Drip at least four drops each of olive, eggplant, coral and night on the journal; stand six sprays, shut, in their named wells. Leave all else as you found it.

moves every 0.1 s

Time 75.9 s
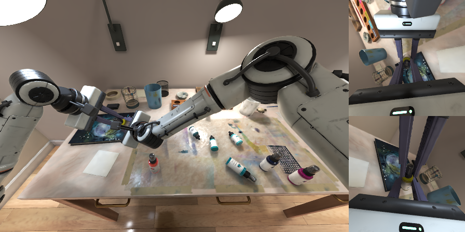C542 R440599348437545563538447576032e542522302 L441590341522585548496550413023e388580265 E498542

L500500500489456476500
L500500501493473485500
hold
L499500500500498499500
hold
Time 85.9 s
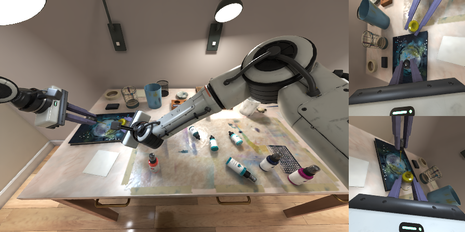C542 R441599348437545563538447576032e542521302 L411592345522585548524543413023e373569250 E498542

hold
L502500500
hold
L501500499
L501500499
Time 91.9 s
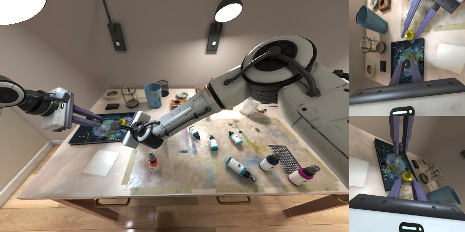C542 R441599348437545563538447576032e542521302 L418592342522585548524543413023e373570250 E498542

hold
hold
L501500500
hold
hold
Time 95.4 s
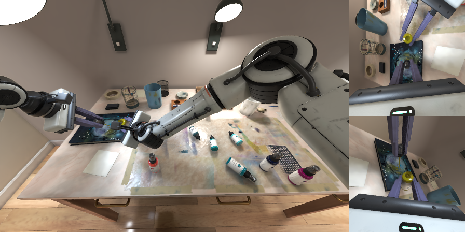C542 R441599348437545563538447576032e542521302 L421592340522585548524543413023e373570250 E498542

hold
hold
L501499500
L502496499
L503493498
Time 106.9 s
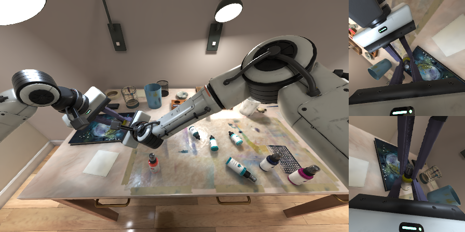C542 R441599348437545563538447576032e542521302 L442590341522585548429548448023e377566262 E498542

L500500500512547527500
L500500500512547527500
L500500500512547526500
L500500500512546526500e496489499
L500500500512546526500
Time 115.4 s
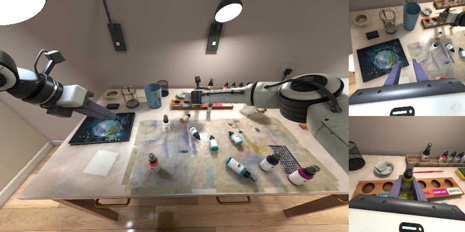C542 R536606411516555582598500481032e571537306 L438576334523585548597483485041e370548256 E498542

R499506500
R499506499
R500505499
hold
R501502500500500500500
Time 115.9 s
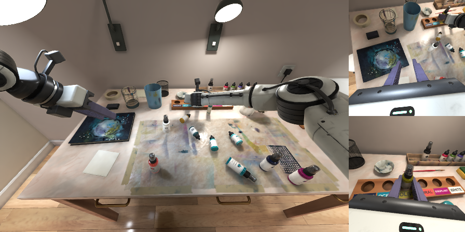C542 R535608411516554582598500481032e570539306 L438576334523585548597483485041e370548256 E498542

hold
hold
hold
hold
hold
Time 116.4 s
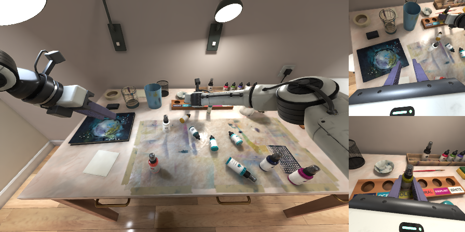C542 R535608411516554583598500481032e570539306 L438576334523585548597483485041e370548256 E498542

hold
hold
hold
hold
hold
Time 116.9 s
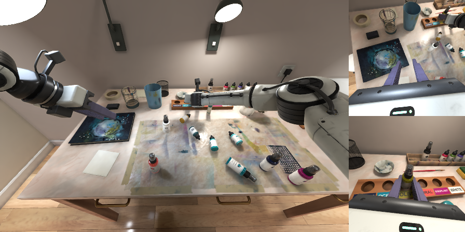C542 R535608411516554583598501481032e571539306 L438576334523585548597483485041e370548256 E498542

hold
hold
hold
hold
hold
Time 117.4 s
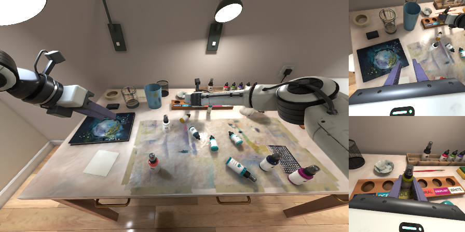C542 R535608411516554583598501481032e571539306 L438576334523585548597483485041e370548256 E498542

hold
hold
hold
hold
hold
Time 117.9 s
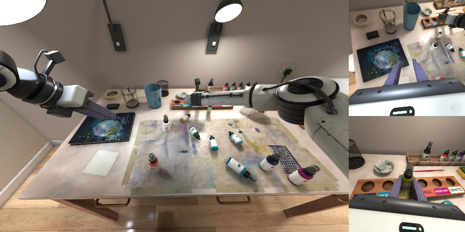C542 R535608411516554583598501481032e571539306 L438576334523585548597483485041e370548256 E498542

hold
hold
hold
hold
hold
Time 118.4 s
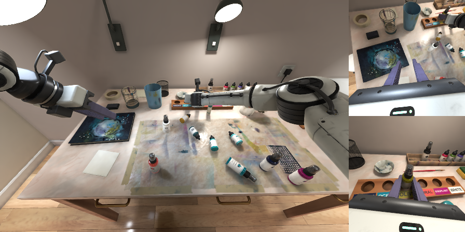C542 R535608411516554583598501481032e571539306 L438576334523585548597483485041e370548256 E498542

hold
hold
hold
hold
hold
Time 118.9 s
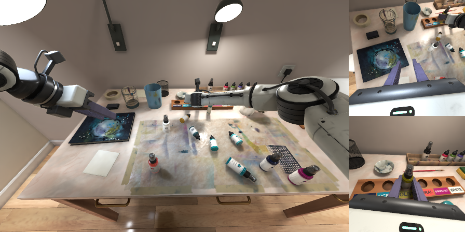C542 R535608411516554583598500481032e571539306 L438576334523585548597483485041e370548256 E498542

hold
hold
hold
hold
hold
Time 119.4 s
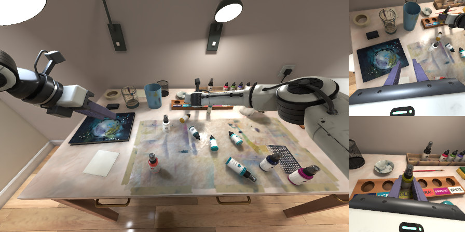C542 R535608411516554583598500481032e571539306 L438576334523585548597483485041e370548256 E498542

hold
hold
hold
hold
hold
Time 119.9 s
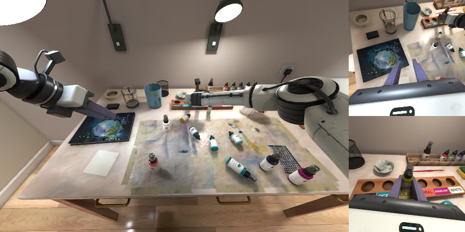C542 R535608411516554583598500481032e571539306 L438576334523585548597483485041e370548256 E498542

hold
hold
hold
hold
hold
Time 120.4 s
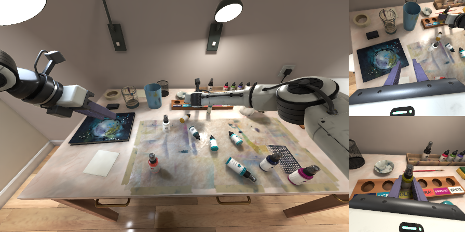C542 R535608411516554583598500481032e571539306 L438576334523585548597483485041e370548256 E498542

hold
hold
hold
hold
hold
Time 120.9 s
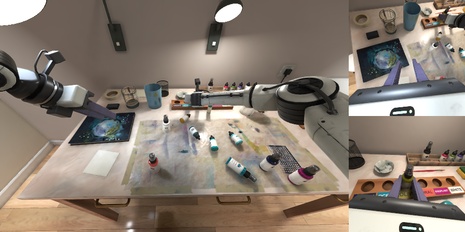C542 R535608411516554583598500481032e571539306 L438576334523585548597483485041e370548256 E498542

hold
hold
hold
hold
hold
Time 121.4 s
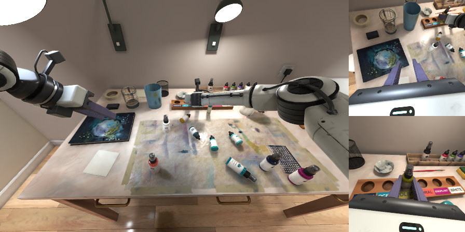C542 R535608411516554583598500481032e571539306 L438576334523585548597483485041e370548256 E498542

hold
hold
hold
hold
hold
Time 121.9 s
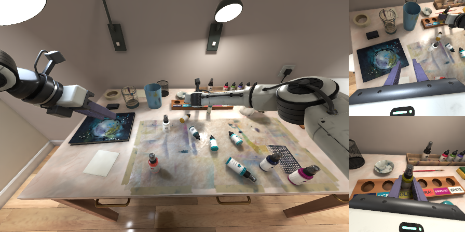C542 R535608411516554583598500481032e570539306 L438576334523585548597483485041e370548256 E498542

hold
hold
hold
hold
hold
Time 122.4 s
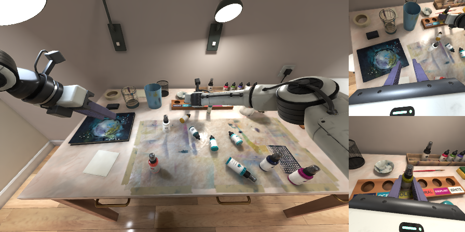C542 R535608411516554583598500481032e570539306 L438576334523585548597483485041e370548256 E498542

hold
R500500500
hold
hold
hold
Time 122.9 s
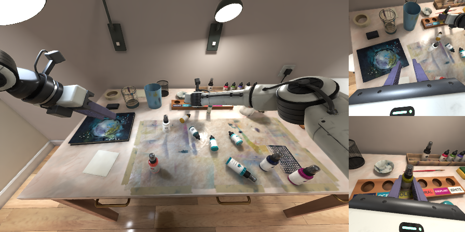C542 R535608411516554582598500481032e570538306 L438576334523585548597483485041e370548256 E498542

R500500500500500500510
hold
hold
hold
hold
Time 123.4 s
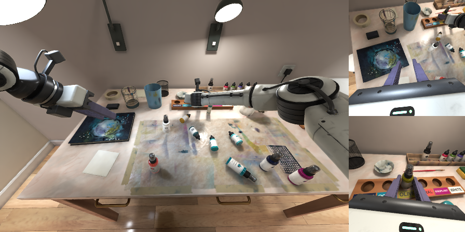C542 R535608411516554582598500481042e570538306 L438576334523585548597483485041e370548256 E498542

hold
R499496495
R497490488
R494480477500499500500
R492474467498497499528
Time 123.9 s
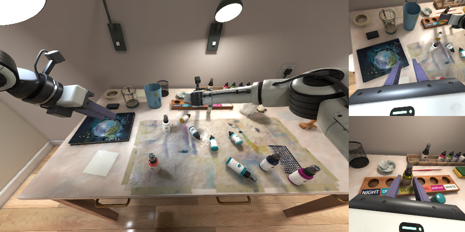C542 R533601404515554583598500482042e574534305 L438576334523585548597483485041e370548256 E498542

R486475460496493499500
R480481456494490498500
R476486454492486497500e515473490
R475489453491484496500
R474490452491483496500
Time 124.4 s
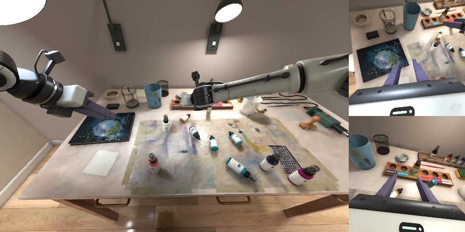C542 R522592379499564577600494506070e584519300 L438576334523585548597483485041e370548256 E498542

R473491452491483497500
R473492452492483498500
R474493451493482498500
R474494451493482498500e506483490
R473495452493481498500
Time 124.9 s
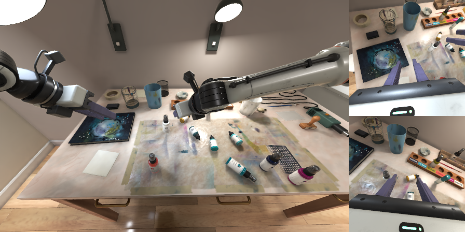C542 R508588352479574564592492539070e590510294 L438576334523585548597483485041e369548256 E498542

R473495452494481498500
R474495451495482499500
R474496451495481500500
R474497451496481500500
R474498451497481501500
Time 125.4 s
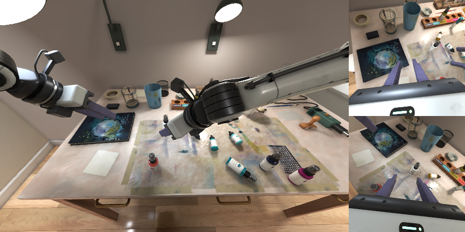C542 R494585325460578547572495569070e591505291 L438576334523585548597483485041e370548256 E498542

R474500451497481501500
R475499453497482502500e494496500
R477499456497483502500
R483499467498487501500
R490500480499492501500
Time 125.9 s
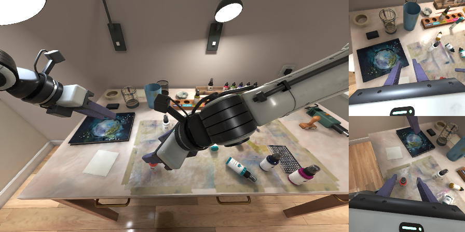C542 R482585303447579530549499587070e588503292 L438576334523585548597483485041e370548256 E498542

R495500491
hold
R500500500
hold
hold
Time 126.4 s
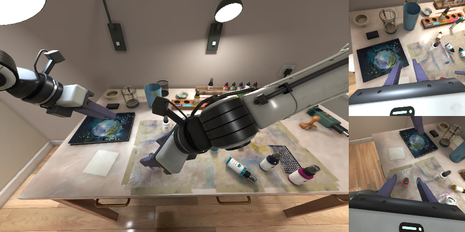C542 R482585302446579529547500588070e587504292 L438576334523585548597483485041e370548256 E498542

R498509502502499503492
R496520503504499507500
R495528503505500511500
R494532503507500514500
R493533503508500514492
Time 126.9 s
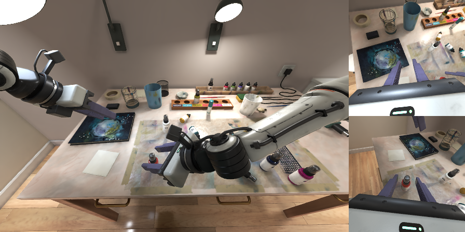C542 R479600303431563536547500588054e593532299 L438576334523585548597483485041e370548256 E498542

R493534503507500513500
R495528502505500510500
R499519501503500505500
R500510500
hold
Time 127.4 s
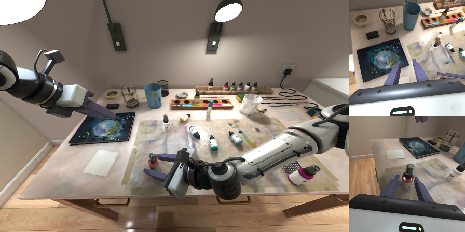C542 R478609304426555539547500588054e596549297 L438576334523585548597483485041e370548256 E498542

hold
R500499500500500500492
hold
hold
hold
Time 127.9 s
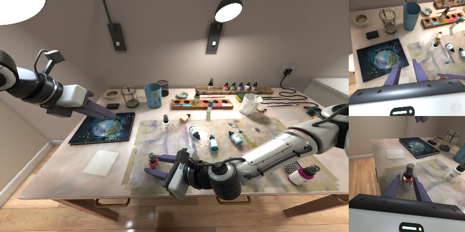C542 R478609304426554539547500588046e596549297 L438576334523585548597483485041e370548256 E498542

R500500500500500500492
hold
R500500500500500500492
hold
R500500500500500500492
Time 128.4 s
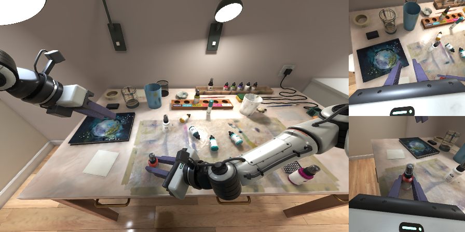C542 R478609304426554539547500588033e596549297 L438576334523585548597483485041e370548256 E498542

hold
hold
hold
R500492501
R499483502501500500500
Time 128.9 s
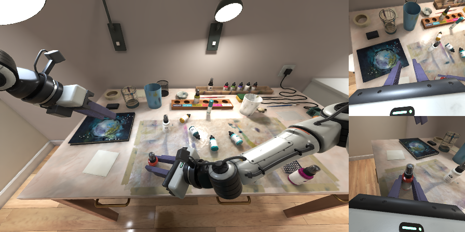C542 R478607304426554539547500588033e596548297 L438576334523585548597483485041e370548256 E498542

R493477507503500499500
R486475516506501499500
R477482528510503498500
R469493538513504497500
R465498542515505497500
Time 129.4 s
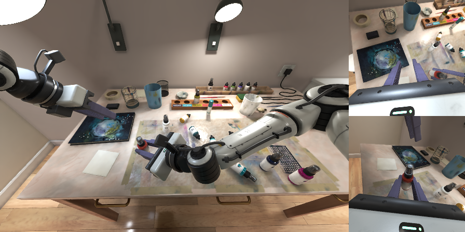C542 R466598318430550551550484585033e584541303 L438576334522585548597483485041e370548256 E498542

R464500544516505496500
R464501544516506495500
R465500544516506495500
R466500542515506495500
R469501539514505495500
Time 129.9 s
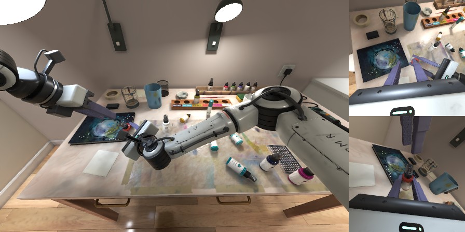C542 R446598342441538571556456570033e557544306 L438576334522585548597483485041e370548256 E498542

R477501529510504496500
R485500518506502498500
R494500508503501499500
hold
hold
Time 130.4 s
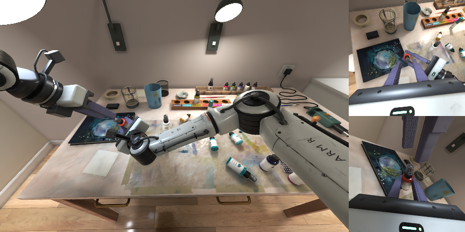C542 R441598348444533576557449564033e547546305 L438576334523585548597483485041e370548256 E498542

R500501500
hold
R500500500
hold
hold
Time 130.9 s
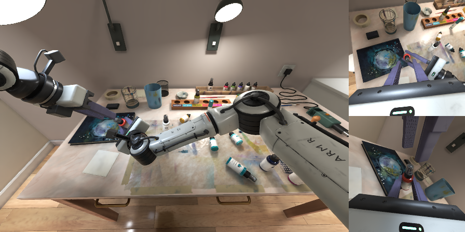C542 R441598349444534576557449564033e547546305 L438576334523585548597483485041e370548256 E498542

hold
L502508504
L505517509
L507526515
L508530517499500500500
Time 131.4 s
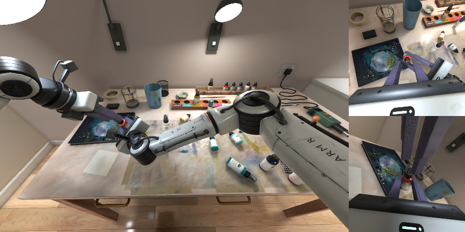C542 R441598349444534576557449564033e547546305 L440585338522585548597483485041e371551258 E498542

L506523513
L503513507
hold
L500501501
hold
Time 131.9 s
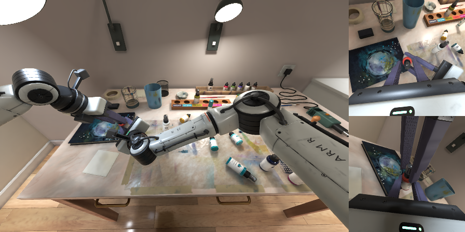C542 R441598349444534576557449564033e547546305 L441590341522585547597483485041e373554261 E498542

L500500500500500500494
hold
hold
L500500500500500500494
hold
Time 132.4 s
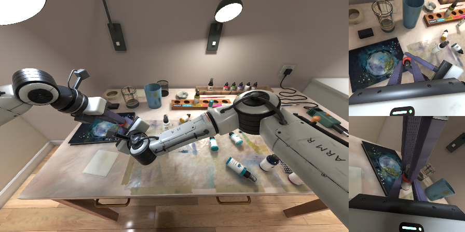C542 R441598349444534576557449564033e547546305 L441590341523585547597483485029e373554261 E498542

L500500500500500500494
hold
L500500500500500500494
hold
L500500500500500500494
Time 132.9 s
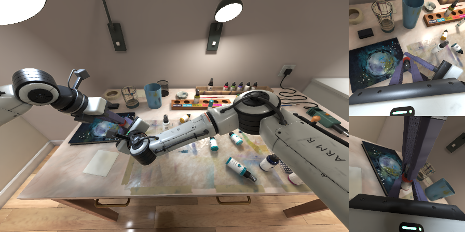C542 R441599349444534576557449564033e547546305 L441590341523585547597483485023e373554261 E498542

L500500500497489495500
L500500500492471484500
L500499500489457476500
R500500500501502501500 L499500500488453474500
R500500500 L499500500487453474500
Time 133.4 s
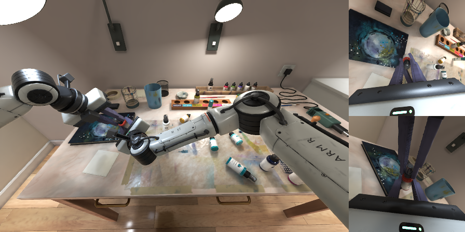C542 R441599349444533576557449564033e547546305 L441590341523585548574453547023e373556261 E498542

L500500500487453474500
L500499500487453474500
L500500499487453474500
L500500499487454474500e502504501
L500500500487454474500
